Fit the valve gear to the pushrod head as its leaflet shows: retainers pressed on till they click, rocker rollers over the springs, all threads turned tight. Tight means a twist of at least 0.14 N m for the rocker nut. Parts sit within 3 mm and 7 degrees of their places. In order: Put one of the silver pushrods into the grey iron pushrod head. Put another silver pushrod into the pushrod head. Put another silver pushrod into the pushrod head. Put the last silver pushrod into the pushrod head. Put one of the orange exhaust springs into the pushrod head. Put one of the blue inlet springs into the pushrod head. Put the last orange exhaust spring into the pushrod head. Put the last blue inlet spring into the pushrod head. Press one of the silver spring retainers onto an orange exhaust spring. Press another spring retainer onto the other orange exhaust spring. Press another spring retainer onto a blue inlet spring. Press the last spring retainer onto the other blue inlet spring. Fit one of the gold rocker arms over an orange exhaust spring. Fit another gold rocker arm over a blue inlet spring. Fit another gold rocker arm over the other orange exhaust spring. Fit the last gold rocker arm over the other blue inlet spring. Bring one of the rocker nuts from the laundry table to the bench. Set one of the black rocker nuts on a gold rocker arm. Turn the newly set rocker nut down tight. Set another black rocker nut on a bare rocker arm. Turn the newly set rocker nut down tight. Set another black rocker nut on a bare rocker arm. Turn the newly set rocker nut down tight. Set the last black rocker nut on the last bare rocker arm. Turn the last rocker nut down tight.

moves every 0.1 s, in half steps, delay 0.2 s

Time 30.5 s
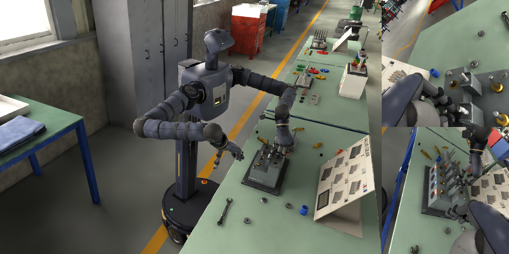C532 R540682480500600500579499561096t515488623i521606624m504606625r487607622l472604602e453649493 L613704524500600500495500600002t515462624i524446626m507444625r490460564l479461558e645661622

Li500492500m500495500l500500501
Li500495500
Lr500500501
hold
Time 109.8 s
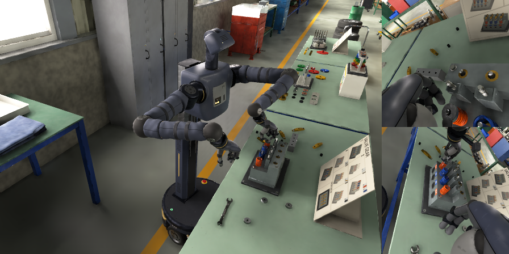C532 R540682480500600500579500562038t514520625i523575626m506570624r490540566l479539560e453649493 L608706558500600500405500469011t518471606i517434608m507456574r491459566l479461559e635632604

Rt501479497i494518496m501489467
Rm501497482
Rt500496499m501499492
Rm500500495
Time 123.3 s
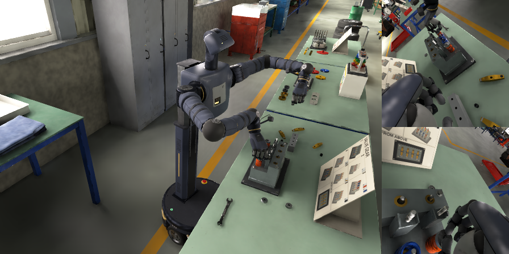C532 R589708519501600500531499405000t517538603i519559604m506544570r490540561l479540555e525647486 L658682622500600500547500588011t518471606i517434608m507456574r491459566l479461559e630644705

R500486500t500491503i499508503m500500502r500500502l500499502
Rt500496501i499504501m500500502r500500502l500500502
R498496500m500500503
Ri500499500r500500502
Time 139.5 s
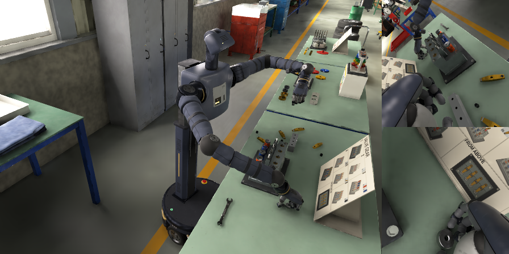C532 R619742472500600500600500506025t517519606i516574608m507544574r490540566l479539559e523667488 L659682621500600500547500588011t518471606i517434608m507456574r491459566l479461559e629643705

R500502500500500500500
hold
hold
Rt500504500i500496500
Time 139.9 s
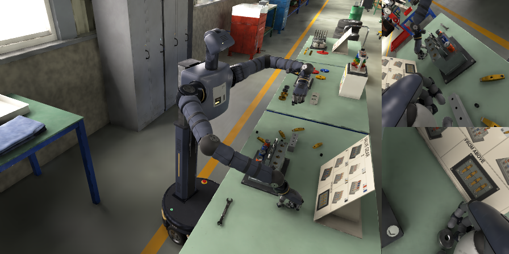C532 R619742472500600500600500505025t517519606i516574607m507544574r490540566l479539559e523667488 L659682622500600500547500588011t518471606i517434608m507456574r491459566l479461559e629643705

hold
Rt500504500i500496500
Ri500496501
Rt500502500i500496501
Rt500503500i500496501
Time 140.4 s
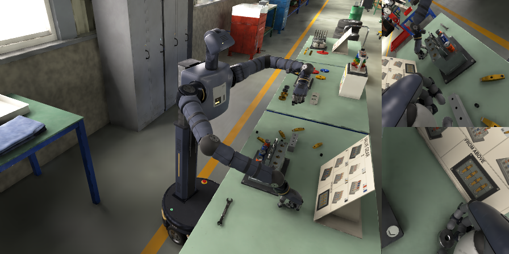C532 R619743472500600500600500505019t517523606i517570607m507544574r490540566l479539559e523667488 L659682621500600500547500588011t518471606i517434608m507456574r491459566l479461559e629643705

Ri501495500
Rt500501500i500499500
Rt500501499i500498499m500500499
Rt500503498i500496498m500500497r500500497l500500497
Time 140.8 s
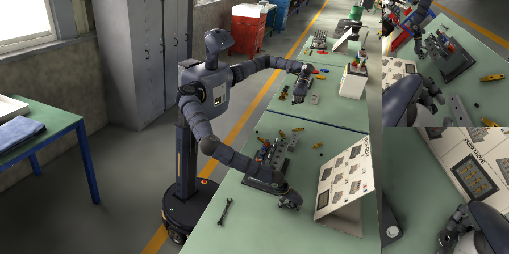C532 R619742472500600500600500505015t517525607i517566608m507544574r490540566l479539559e523667488 L659682622500600500547500588011t518471606i517434608m507456574r491459566l479461559e629643705

R498496500l501500497
R498476500t501504499i501495499m500500497
R500450500m500500497r500500497l501501498e491464489
R500422504500502500500m500500497l500500498
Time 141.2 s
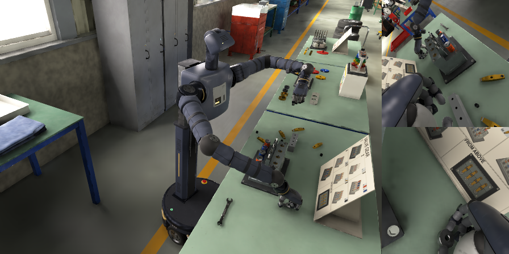C532 R618742472500600500600500505014t517526606i517567607m507544571r490540563l479539557e523667488 L659682621500600500547500588011t518471606i517434608m507456574r491459566l479461559e629643705

R499402512500506500500t500503499m500500497r500500497l500500498
R495390522500510500500m500500497r500500497l500500498
R492388533500516500500e473422487
R488394549500526500500m500500497r499501498l500501498
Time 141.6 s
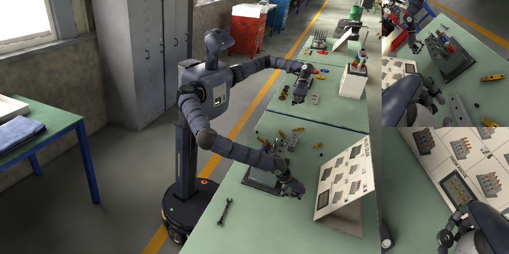C532 R618724474500600500600500502014t518526606i518566608m507544568r491540560l479539555e519657485 L659682621500600500547500588011t518471606i517434608m507456574r491459566l479461559e629643705

R484404565502534502500
R480424580502540502500e486456500
R479442590500546500500i501494498m500501498r500501498l500501499e496476502
R478462602500554500500e517476506
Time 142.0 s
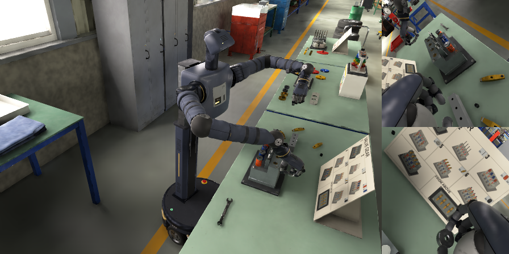C532 R615701486500600500598500481014t518526606i518566608m507544565r490541558l479540552e513640483 L659682621500600500547500588011t518471606i517434608m507456574r491459566l479461559e629643705

R474478612502560500500e546470516
R474490618502562502500r500502499l500501499
R474498620502562502500
R474502620502562502500e607480549
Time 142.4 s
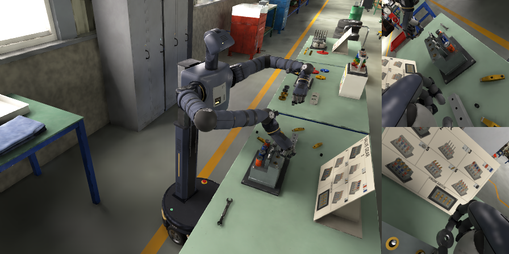C532 R609694509501600500582499442014t518526607i518566608m507545563r490541556l478541552e516634485 L659682621500600500547500588011t518471606i517434608m507456574r491459566l479461559e629643705

R474504618502560502500e613474564
R475516604500554502500e607494567
R480532586500544504500e590520559
R487542555502528504500e561528544
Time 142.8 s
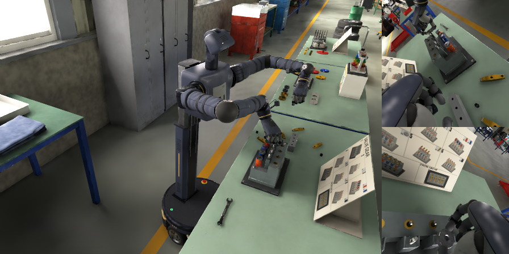C532 R604694535502600500548499412014t518526607i518566608m507545563r490543556l478542551e538629494 L659682621500600500547500588011t518471606i517434608m507456574r491459566l479461559e629643705

R493546525502512502500
R497532506
R498512502
hold
